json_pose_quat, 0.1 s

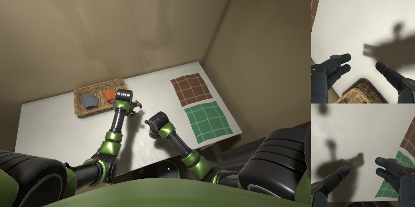R 364 -52 908, 37 -28 -88, 67 -58 47, 48, tips 0 -33 145, 12 31 147, -12 32 146. L 502 107 908, 33 -33 -88, -67 58 -47, 47, tips 0 33 145, 12 -32 147, -12 -32 147. Base. Head -3 62. Camera 98 -2 1757, 47 -3 -88, -5 -100 0
{"right": {"position": [0.364, -0.052, 0.908], "rotation": [0.213, 0.882, 0.406, 0.112], "gripper": 0.048, "thumb": [0.000, -0.033, 0.145], "index": [0.012, 0.031, 0.147], "middle": [-0.012, 0.032, 0.146]}, "left": {"position": [0.502, 0.107, 0.908], "rotation": [0.084, -0.398, 0.885, -0.225], "gripper": 0.047, "thumb": [0.000, 0.033, 0.145], "index": [0.012, -0.032, 0.147], "middle": [-0.012, -0.032, 0.147]}, "base": [0.000, 0.000, 0.000], "head": [-0.052, 1.082]}

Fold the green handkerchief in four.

{"right": {"position": [0.363, -0.052, 0.908], "rotation": [0.213, 0.881, 0.406, 0.113], "thumb": [0.000, -0.034, 0.145], "index": [0.012, 0.032, 0.147]}, "left": {"position": [0.502, 0.106, 0.908], "rotation": [0.085, -0.398, 0.885, -0.225], "gripper": 0.048, "thumb": [0.000, 0.034, 0.145], "middle": [-0.012, -0.033, 0.147]}, "base": [0.023, -0.023, -0.123]}
